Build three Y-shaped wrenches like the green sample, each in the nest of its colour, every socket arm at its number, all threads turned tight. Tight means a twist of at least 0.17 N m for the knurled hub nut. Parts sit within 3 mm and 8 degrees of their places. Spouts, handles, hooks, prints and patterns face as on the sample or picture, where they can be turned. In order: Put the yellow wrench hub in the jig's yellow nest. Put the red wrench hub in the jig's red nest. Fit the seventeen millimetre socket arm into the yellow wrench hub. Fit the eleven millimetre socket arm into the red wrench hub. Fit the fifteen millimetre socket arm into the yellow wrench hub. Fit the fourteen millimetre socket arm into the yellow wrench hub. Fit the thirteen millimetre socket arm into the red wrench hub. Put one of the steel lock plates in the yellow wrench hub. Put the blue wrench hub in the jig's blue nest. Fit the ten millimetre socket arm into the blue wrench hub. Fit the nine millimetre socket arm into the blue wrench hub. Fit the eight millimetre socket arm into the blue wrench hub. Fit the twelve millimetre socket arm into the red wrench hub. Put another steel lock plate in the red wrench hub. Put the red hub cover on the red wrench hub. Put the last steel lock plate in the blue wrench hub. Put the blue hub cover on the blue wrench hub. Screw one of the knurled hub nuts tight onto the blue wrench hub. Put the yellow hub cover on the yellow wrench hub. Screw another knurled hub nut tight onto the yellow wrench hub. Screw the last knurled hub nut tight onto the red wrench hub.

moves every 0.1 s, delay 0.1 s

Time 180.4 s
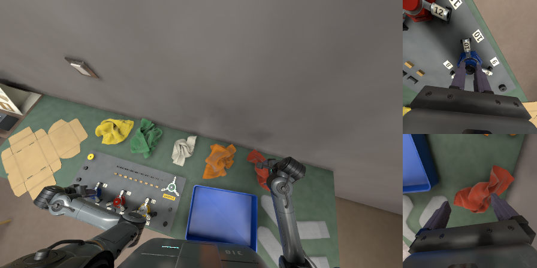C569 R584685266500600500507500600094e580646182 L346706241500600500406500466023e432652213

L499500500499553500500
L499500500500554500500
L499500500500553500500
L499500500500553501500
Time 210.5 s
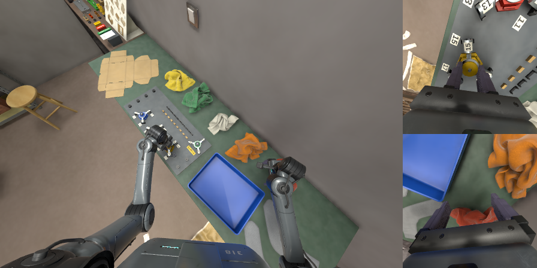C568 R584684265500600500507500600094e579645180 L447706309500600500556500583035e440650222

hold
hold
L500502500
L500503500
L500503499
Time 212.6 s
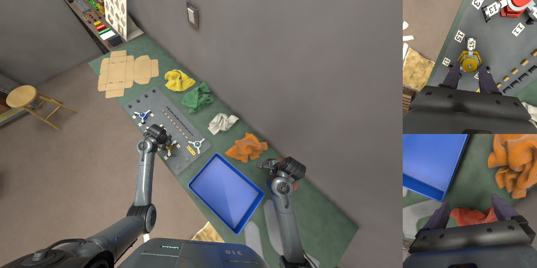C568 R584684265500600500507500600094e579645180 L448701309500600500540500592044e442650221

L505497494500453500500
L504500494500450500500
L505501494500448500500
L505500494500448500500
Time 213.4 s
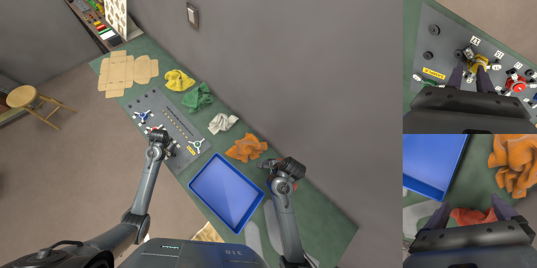C568 R584684265500600500507500600094e579645180 L452700303500600500410500544033e436650214

L505500494500448500500
L505500494500448499500
L505500494500449499500
L505500493500449500500
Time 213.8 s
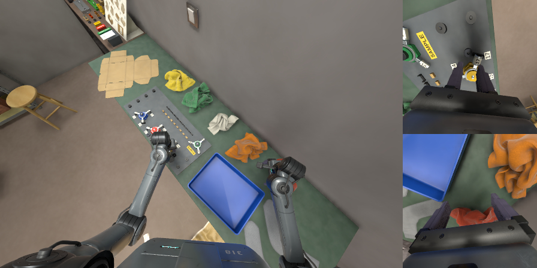C568 R584684265500600500507500600094e579645180 L454700300500600500406500465033e432650214

L505500494500448500500
L505500495500449500500
L504500495500452500500
L503501495500461500500e492499509
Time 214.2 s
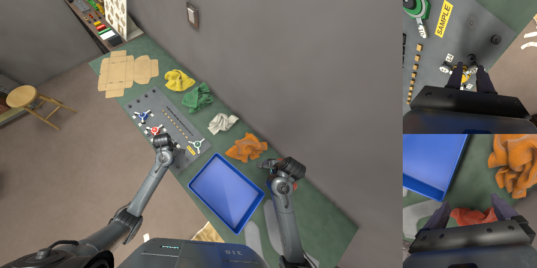C568 R584684265500600500507500600094e579645180 L456700297500600501466501406033e427650216

L502502496499473500500
L502504498500485500500
L501506500500495500500
L500506499500499500500
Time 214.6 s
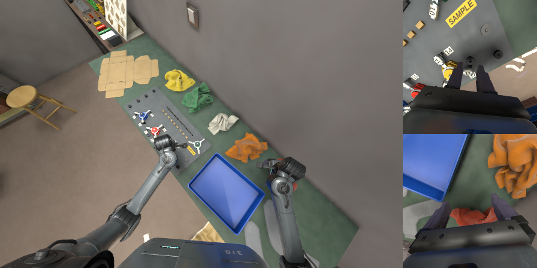C568 R584684265500600500507500600094e579645180 L457701296500600500493500400033e426650218

L500502500
hold
hold
L500504501
L500509500500501499500
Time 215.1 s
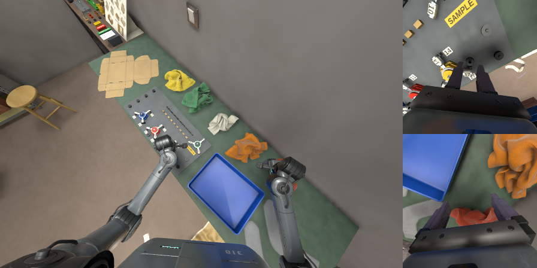C568 R584684265500600500507500600094e579645180 L457702296500600500493500400033e427650217

L500513500
L500516500
L500516500
L500514499
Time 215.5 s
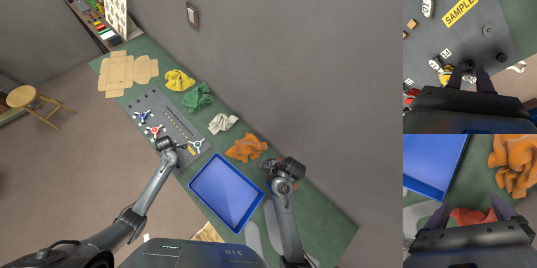C568 R584684265500600500507500600094e579645180 L457708297501600500492500400033e433650215

L500510500
L500506500
hold
hold
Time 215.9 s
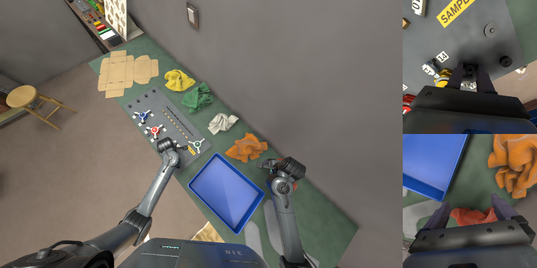C568 R584684265500600500507500600094e579645180 L457712296501600500492500400033e437650214

L499500501500500500467
hold
L500500500
hold
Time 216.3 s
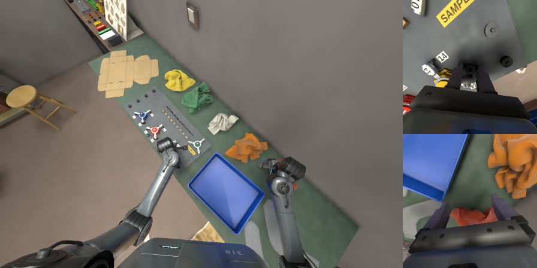C568 R584684265500600500507500600094e579645180 L457713296501600500492500400033e438650214

hold
hold
hold
hold
L500493500
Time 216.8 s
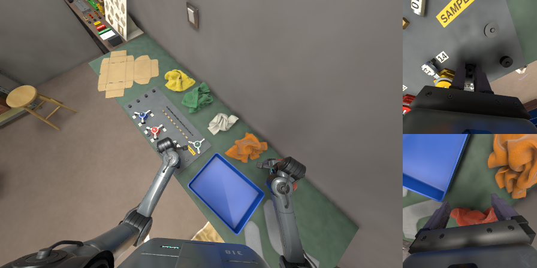C568 R584684265500600500507500600094e579645180 L457713296501600500492500400023e438651214

L500485501500499500500
L496476506500494500500
L491471512499486500500
L484477521499476500500
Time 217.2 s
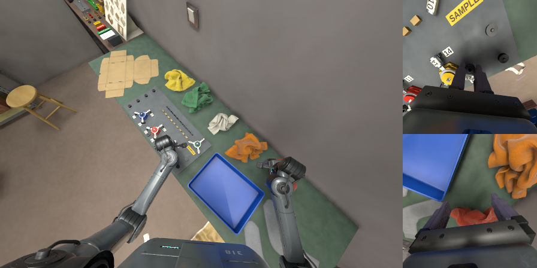C568 R584684265500600500507500600094e579645180 L455703299500600500503500400023e429650219

L480487527500469500500
L483495524500473500500
L489500516500481500500
L494505507500491500500
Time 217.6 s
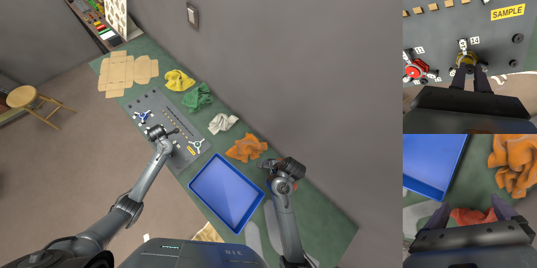C568 R584684265500600500507500600094e579645180 L448700308501600500538500408023e428648228

L498508501
L500506499
hold
hold
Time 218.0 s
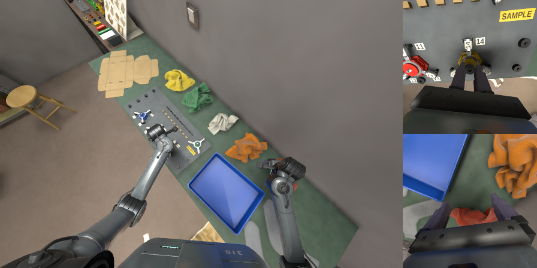C568 R584683265500600500507500600094e579645180 L447702309501600500543500410023e431648229

L500502500
L500503499
L501504499
L500505500500500501500
